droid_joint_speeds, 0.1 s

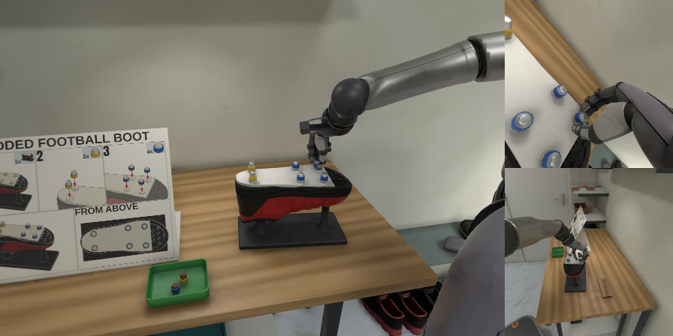R joints 163 52 19 123 -98 -65 90, 463 -259 184, -1 0 -100, 82 -57 -1, 21, tips 13 23 104, 20 56 105, 5 56 105, -9 34 54. Torso joints 711. Base. Camera 101 304 510, 64 -61 -47, -70 -72 0

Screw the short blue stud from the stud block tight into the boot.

[-0.39, 1.41, 0.82, -0.23, 0.38, 0.02, -2.99, 0.74, 0.000, 0.000, 0.000, 0.000, 0.000, 0.000, 0.000, 0.000, 0.000, 0.000, 0.000, 0.000, 0.004, 0.000, 0.000, 0.00]
